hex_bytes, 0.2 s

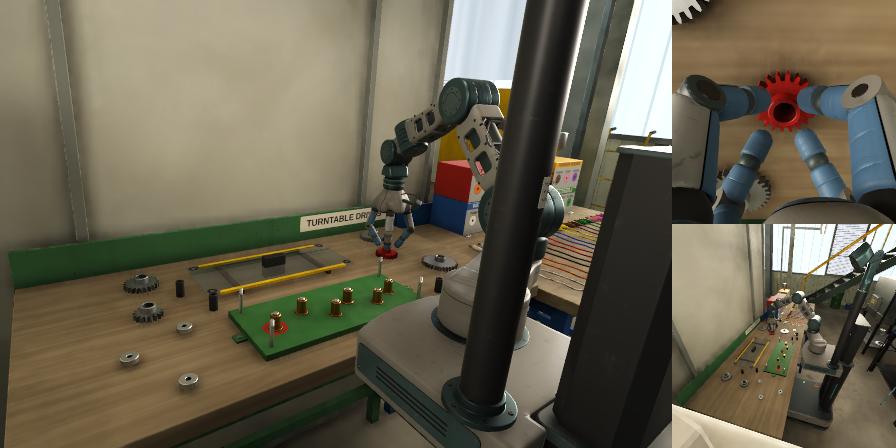R 177 397 1142, 0 100 0, -98 0 18, 37, tips 0 -28 157, 28 0 157, 0 28 158, -28 0 157. Base. Camera 443, 2 30 96, 100 -6 0

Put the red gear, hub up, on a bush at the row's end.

80B8068A57EC815801DC48008257FE7D78007F28007D17FD8258007F2800800800
